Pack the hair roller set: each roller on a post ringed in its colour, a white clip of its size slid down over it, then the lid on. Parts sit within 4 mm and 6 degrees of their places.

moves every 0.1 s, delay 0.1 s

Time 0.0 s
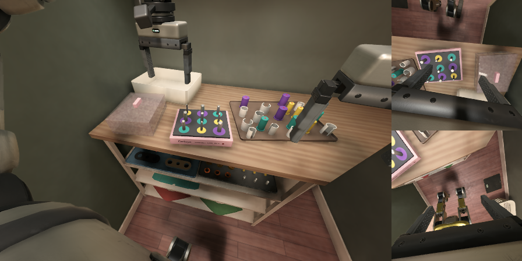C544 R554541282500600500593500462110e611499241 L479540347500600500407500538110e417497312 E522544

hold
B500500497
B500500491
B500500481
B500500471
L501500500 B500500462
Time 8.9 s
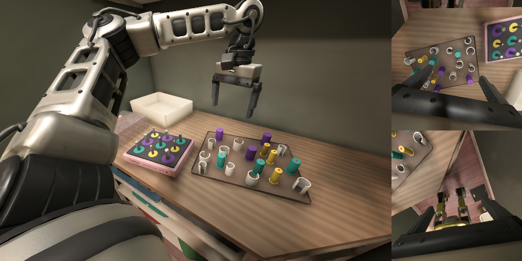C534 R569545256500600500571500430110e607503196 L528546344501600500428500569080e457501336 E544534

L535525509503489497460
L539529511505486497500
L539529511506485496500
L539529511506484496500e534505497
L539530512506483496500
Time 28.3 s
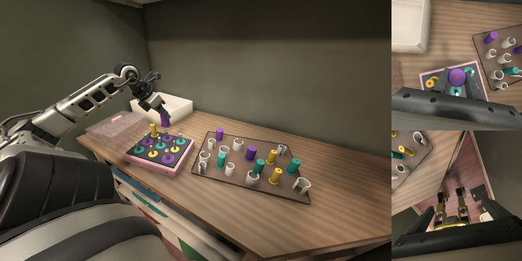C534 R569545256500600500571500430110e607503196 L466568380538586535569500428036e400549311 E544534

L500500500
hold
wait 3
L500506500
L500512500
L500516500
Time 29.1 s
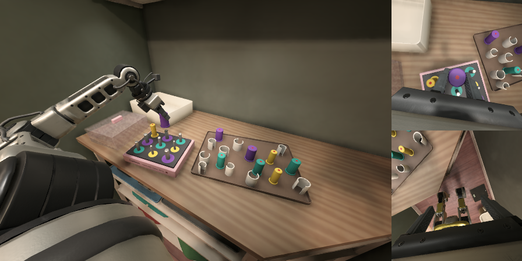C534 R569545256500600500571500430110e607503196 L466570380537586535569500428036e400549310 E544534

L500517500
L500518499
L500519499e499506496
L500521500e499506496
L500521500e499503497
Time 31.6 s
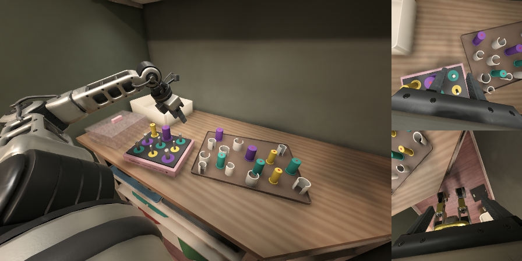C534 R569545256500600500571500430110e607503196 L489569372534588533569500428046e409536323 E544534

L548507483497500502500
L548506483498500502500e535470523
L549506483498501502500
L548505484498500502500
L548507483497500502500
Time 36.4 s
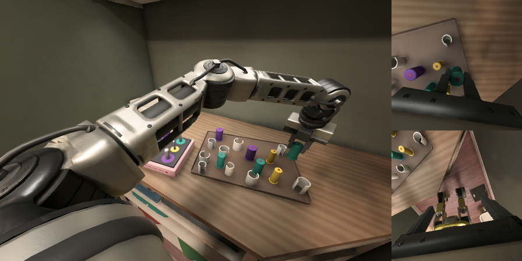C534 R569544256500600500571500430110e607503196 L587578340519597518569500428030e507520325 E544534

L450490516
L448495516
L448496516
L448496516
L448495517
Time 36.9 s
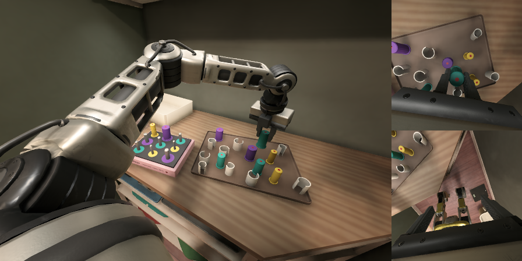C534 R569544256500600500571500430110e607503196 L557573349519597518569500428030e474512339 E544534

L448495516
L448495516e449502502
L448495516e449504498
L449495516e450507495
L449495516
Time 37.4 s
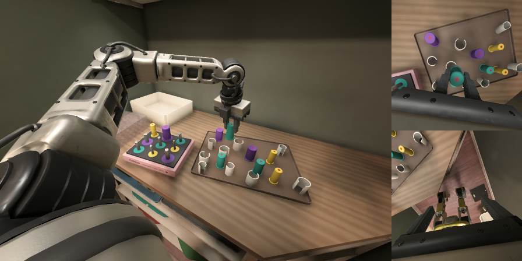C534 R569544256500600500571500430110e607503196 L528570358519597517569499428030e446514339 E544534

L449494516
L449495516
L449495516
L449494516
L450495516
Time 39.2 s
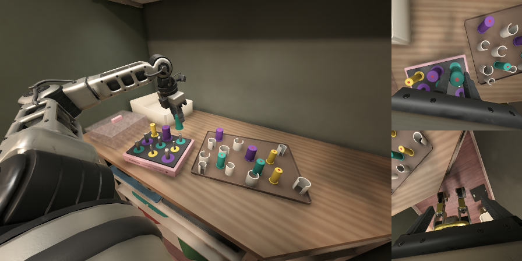C534 R569544256500600500571500430110e607503196 L482570373519597517569500427030e412533326 E544534

L500517500
L500517500
L500518500500500501500
L500519500
L500521500
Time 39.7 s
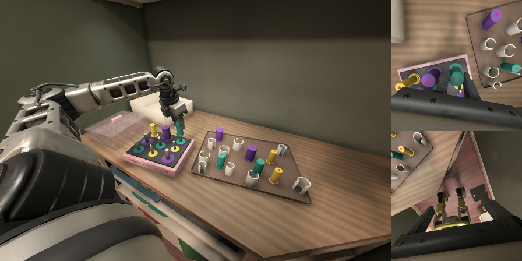C534 R569544256500600500571500430110e607503196 L482580373518597517569500427030e411534325 E544534

L500522500
L500518500
L500512500
L500505500
hold
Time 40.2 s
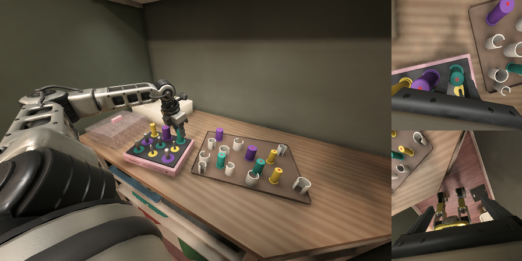C534 R569544256500600500571500430110e607503196 L482587373518597518569500428030e411535325 E544534

hold
L500501500500500500510
hold
hold
hold
L500495500
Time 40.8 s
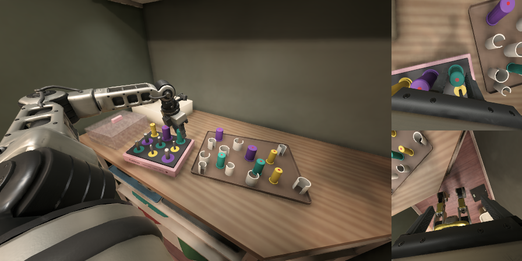C534 R569544256500600500571500430110e607503196 L482588373518597518569500428040e411535325 E544534

L500487500
L501475500
L504464501
L514465505
L529476510e525476517
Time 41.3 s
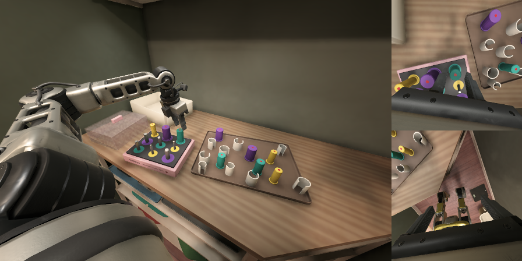C534 R569544256500600500571500430110e607503196 L485574374518597518569500427040e414532328 E544534

L540491514500500500513
L544504516
L544514515
L545516515
L545516515
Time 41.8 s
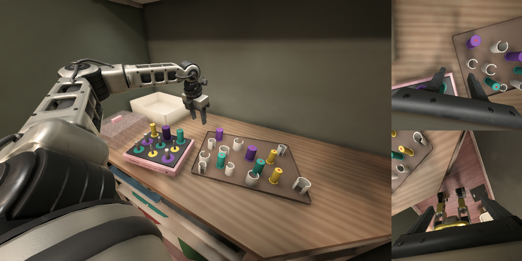C534 R569544256500600500571500430110e607503196 L508576382518597517569500428053e435521338 E544534

L544516515
L539517514e542499509
L532519511e536502506
L522518508501500499500
L511514504
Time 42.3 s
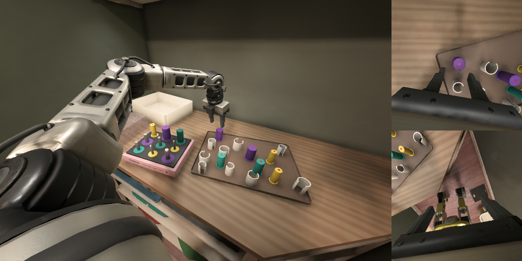C534 R569545256500600500571500430110e607503196 L527584388518597517569500428053e453520342 E544534

L504508502
hold
hold
hold
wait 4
L501508501
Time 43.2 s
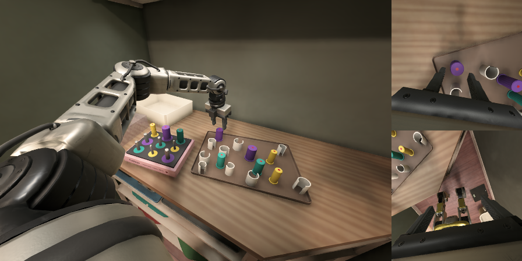C534 R569544256500600500571500430110e607503196 L529587389519597518569500428053e457522343 E544534

L502516503
L503522504
L504523504
L503518503
L502511502
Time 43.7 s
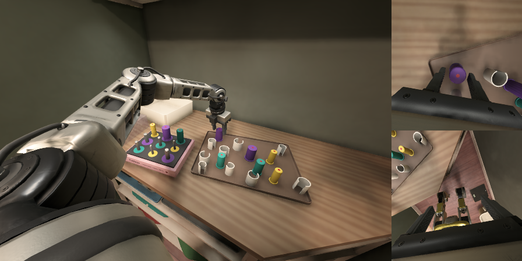C534 R569544256500600500571500430110e607503196 L530597390519597518569500427053e460527343 E544534

L501505501
hold
hold
L500500500500500500481
hold
hold
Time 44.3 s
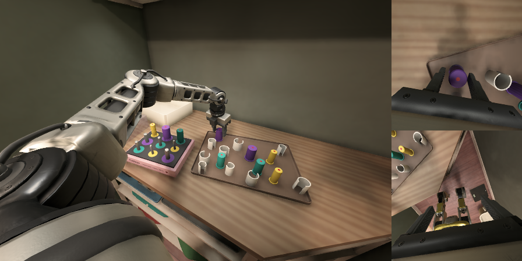C534 R569544256500600500571500430110e607503196 L530599391519597518569500428047e461527344 E544534

hold
L500498500
L500489500
L500477500
L500462499
L499451499
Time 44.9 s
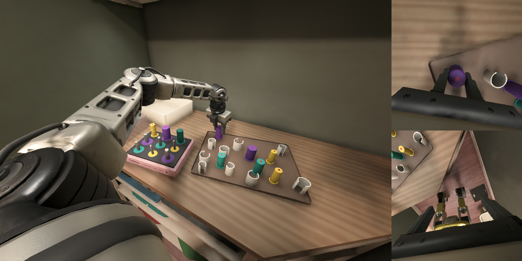C534 R569544256500600500571500430110e607503196 L530592391519597518569500428037e460524343 E544534

L491448498e490478496
L480453496e480481495
L465467493e465490494
L453482490e454498492
L447493488
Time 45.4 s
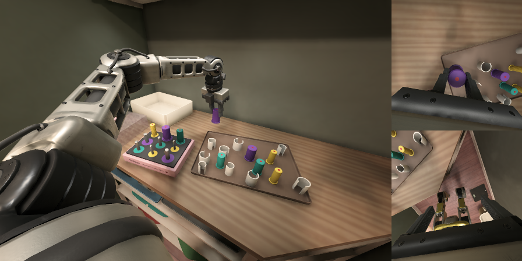C534 R569545256500600500571500430110e607503196 L519569388519597518569500428037e444516340 E544534

L445497488
L445499488
L446499488
L445499488499500501500
L445498488
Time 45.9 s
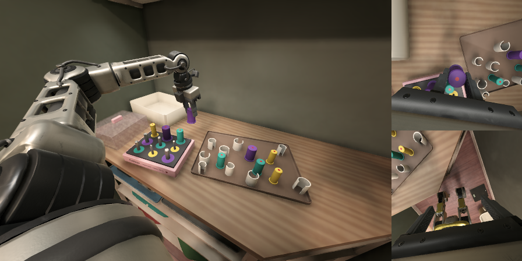C534 R569545256500600500571500430110e607503196 L489567382519596518569500428037e418527330 E544534

L445498488
L445499488
L445499489
L446499489e482533475
L451502489e486529477
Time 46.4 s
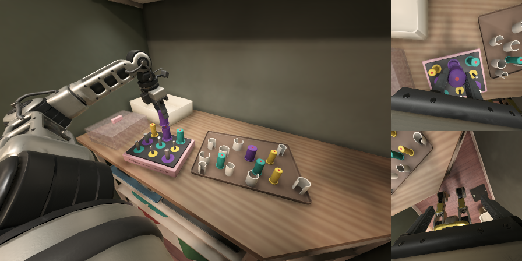C534 R569545256500600500571500430110e607503196 L459566375519597518569500428037e403544316 E544534

L459506491e487517478
L472508494e489507482
L486508497e494502490
L495506500
hold
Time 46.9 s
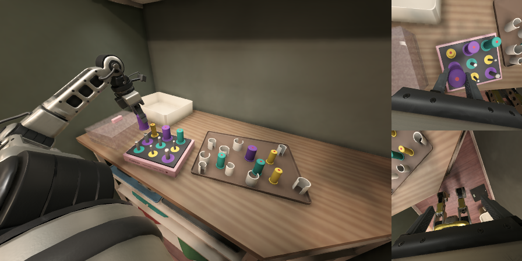C534 R569545256500600500571500430110e607503196 L443569372518597517569500428037e398549308 E544534

L500500500
hold
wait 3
L500506500
L500512500
L500516499
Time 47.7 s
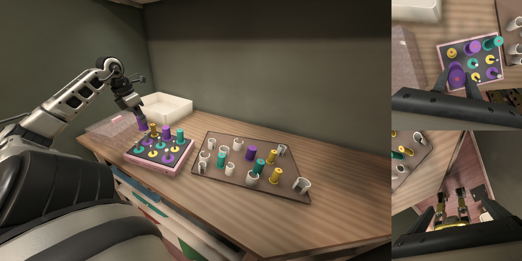C534 R569545256500600500571500430110e607503196 L443571372518597517569500428037e398550307 E544534

L500517499500500499500
L500518500
L500519500
L500521500e498506494
L500521500e499506495
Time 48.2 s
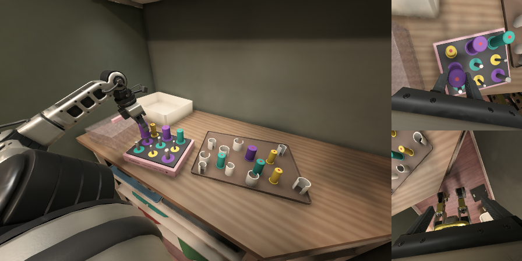C534 R569545256500600500571500430110e607503196 L443581372519597517569500428037e397552304 E544534

L500517500e499504496
L500512500
hold
hold
hold
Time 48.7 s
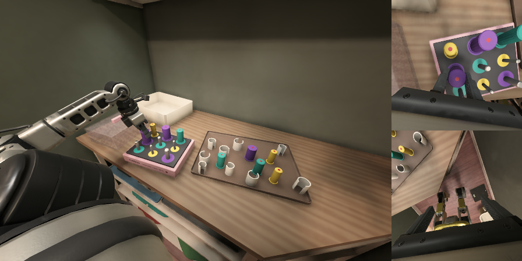C534 R569544256500600500571500430110e607503196 L443587372519597518569500427037e396553303 E544534

L500501500500500500509
hold
hold
hold
L500494500
L500484500
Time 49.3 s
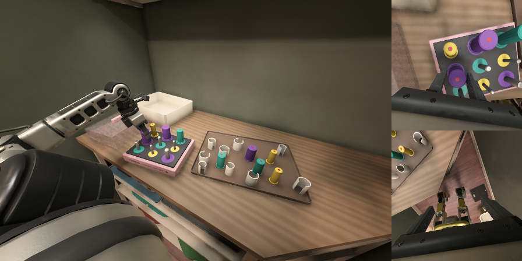C534 R569544256500600500571500430110e607503196 L443588372519597518569500427046e396553303 E544534

L503471499
L507458498e506492514
L519460494e508492517
L535474489
L547489485
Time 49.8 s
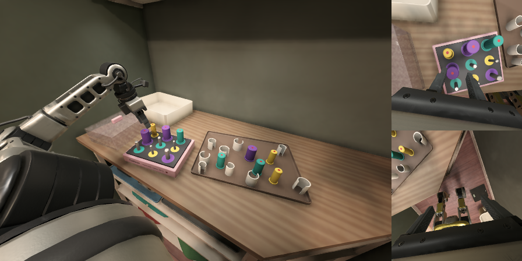C534 R569545256500600500571500430110e607503196 L449570370519597518569500428046e399548310 E544534

L552500483
L552506483
L552508483
L553508483
L553507484
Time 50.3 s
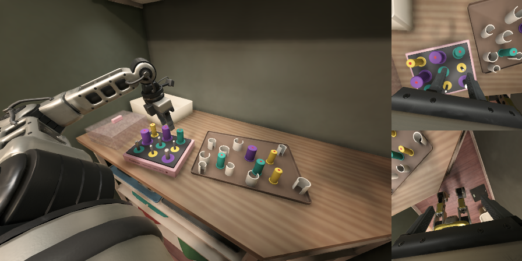C534 R569545256500600500571500430110e607503196 L477571360518597518569500428046e407537321 E544534

L552508484
L552508483
L552507483e540474525
L552507484e544471522
L552506484e548474519
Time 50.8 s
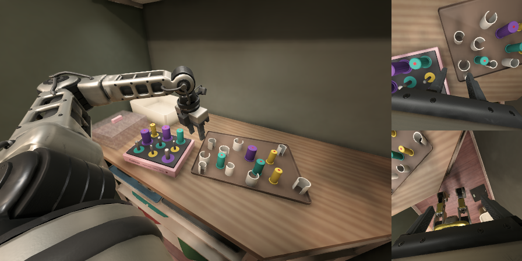C534 R569545256500600500571500430110e607503196 L506576351518597518569500427046e427523335 E544534

L552506484e551482517
L553507484e554487514
L553507484e555488509
L553507484e556490504
L552507483
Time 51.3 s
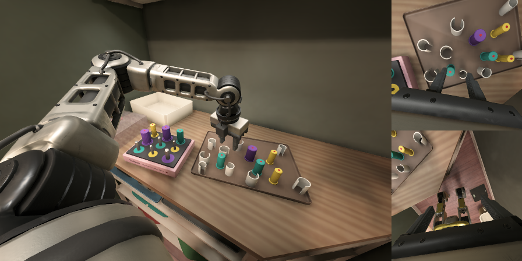C534 R569545256500600500571500430110e607503196 L532579343518597518569500428046e451516341 E544534

L548509485
L542512487
L531513491
L517512495
L507508498
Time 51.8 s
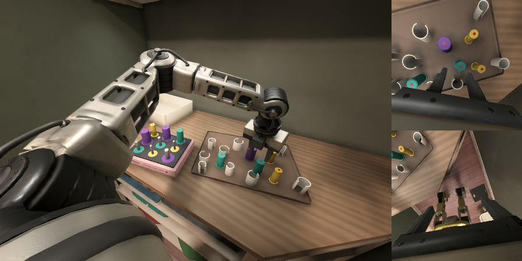C534 R569544256500600500571500430110e607503196 L556585335518597518569500428046e477516340 E544534

hold
hold
L499500501
hold
hold
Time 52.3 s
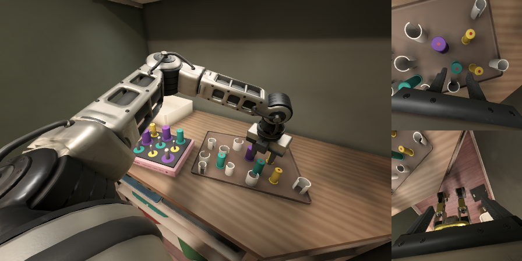C534 R569544256500600500571500430110e607503196 L558587334519597518569500428046e479517339 E544534

hold
hold
L501508502
L503516503
L504521504
L504522504
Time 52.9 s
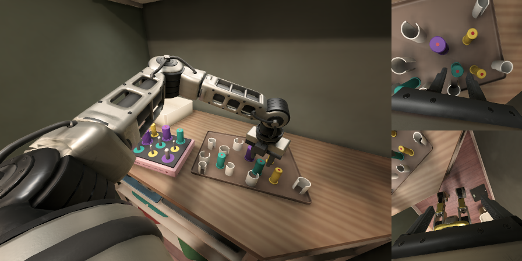C534 R569544256500600500571500430110e607503196 L559593335519597518569500427046e481520340 E544534

L503518503
L502512502
L501506501
hold
hold
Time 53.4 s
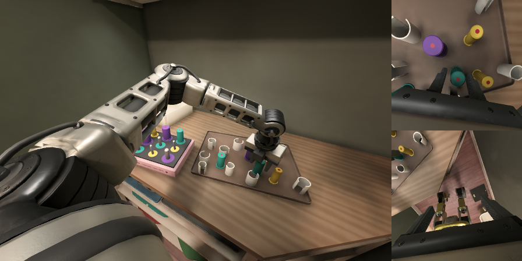C534 R569544256500600500571500430110e607503196 L560599336519597518569500427046e482523340 E544534

L500499500500500500482
hold
L500500500
hold
L500498500
L500490500e499492499
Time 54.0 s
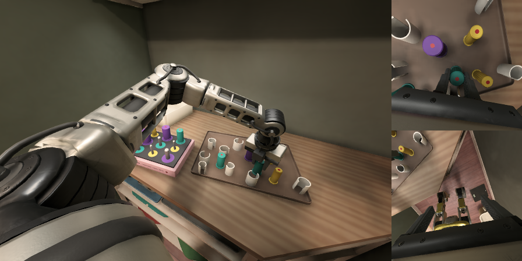C534 R569544256500600500571500430110e607503196 L560598336519597518569500427030e482523340 E544534

L499479501e495487499
L492467502e488483500
L483460505
L470465508
L459476511
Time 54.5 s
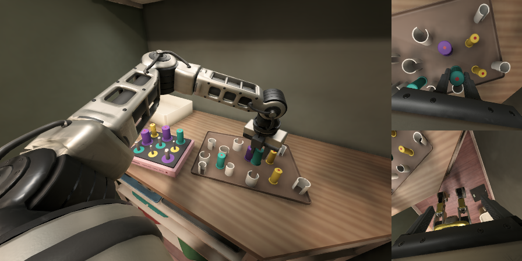C534 R569545256500600500571500430110e607503196 L553582339519597518569500427030e472515340 E544534

L453484514
L450489515
L449491514
L450491514
L450491514e450510489
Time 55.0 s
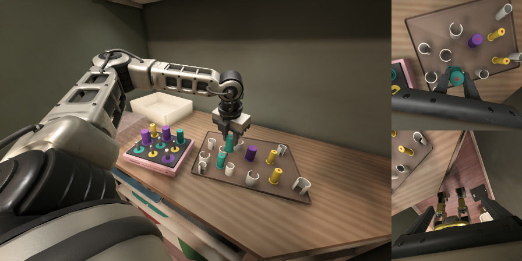C534 R569545256500600500571500430110e607503196 L526575346519596518569500427030e443518340 E544534

L450491514e451511485
L450490514
L450490514
L450491515
L450491515
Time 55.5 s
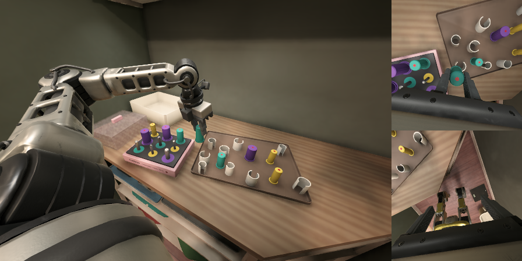C534 R569544256500600500571500430110e607503196 L501570353519596518569499427030e422525332 E544534

L450490515
L450490515
L450491515
L450493515
L456499513
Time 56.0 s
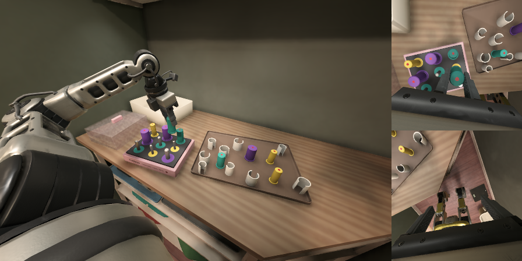C534 R569544256500600500571500430110e607503196 L470565362520596518569499427030e404541318 E544534

L464506511e491518485
L478510507
L491511503
L498507501
L500502500
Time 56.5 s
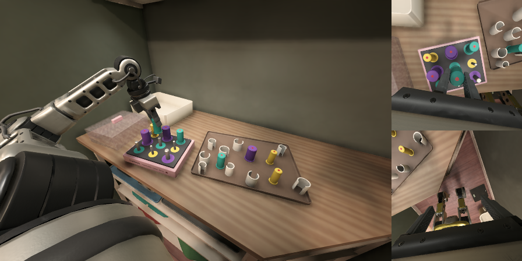C534 R569545256500600500571500430110e607503196 L460569365519597518569500427030e401547312 E544534

hold
hold
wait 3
L500506500
L500513500
L500516500
